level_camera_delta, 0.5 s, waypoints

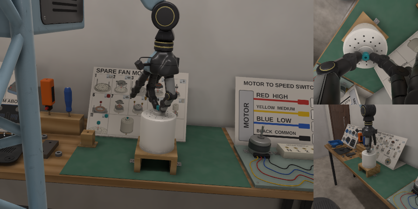R 26 281 850, -1 100 2, -60 -2 80, 14, tips 0 -20 176, 30 114 166, 0 17 178, -30 105 170. Base. Camera 1285, 2 32 95, 100 -6 0

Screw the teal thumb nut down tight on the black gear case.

R501500500500499500512t500494500i500502498m500506500r500504497 B500500500
